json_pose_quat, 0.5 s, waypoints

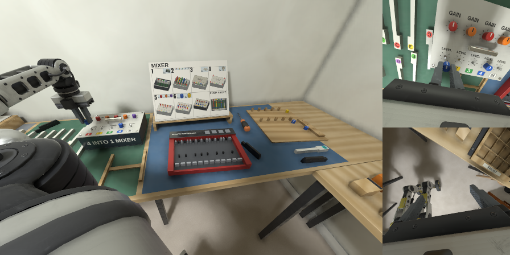R 293 -407 247, 0 0 -100, 0 -100 0, 110. L 165 703 143, 0 0 -100, 75 -67 0, 18. Base. Head 40 37. Camera 106 56 455, 61 51 -61, 64 -77 0
{"right": {"position": [0.293, -0.407, 0.247], "rotation": [0.000, 1.000, 0.000, 0.000], "gripper": 0.110}, "left": {"position": [0.165, 0.703, 0.143], "rotation": [0.002, 0.913, 0.409, 0.000], "gripper": 0.018}, "base": [0.000, 0.000, 0.000], "head": [0.699, 0.650]}

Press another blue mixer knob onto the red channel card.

{"left": {"position": [0.166, 0.711, 0.143], "rotation": [0.001, 0.913, 0.409, 0.000], "gripper": 0.000}}
